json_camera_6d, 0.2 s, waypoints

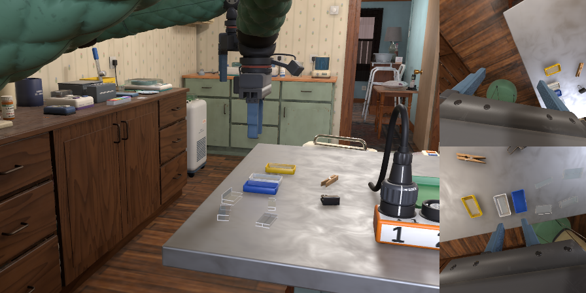R 75 -35 916, 0 97 23, -28 22 -93, 36. L 46 -183 1169, -1 97 23, 59 19 -78, 110. Camera 300, 1 -97 -23
{"right": {"position": [0.075, -0.035, 0.916], "rotation": [0.960, 0.067, -0.271, -0.279, 0.221, -0.935], "gripper": 0.036}, "left": {"position": [0.046, -0.183, 1.169], "rotation": [0.806, -0.127, 0.579, 0.592, 0.192, -0.782], "gripper": 0.110}}

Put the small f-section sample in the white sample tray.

{"right": {"position": [0.065, -0.043, 0.906], "rotation": [0.960, 0.069, -0.271, -0.279, 0.218, -0.935], "gripper": 0.036}, "left": {"position": [0.046, -0.183, 1.169], "rotation": [0.806, -0.128, 0.578, 0.592, 0.191, -0.783], "gripper": 0.110}}
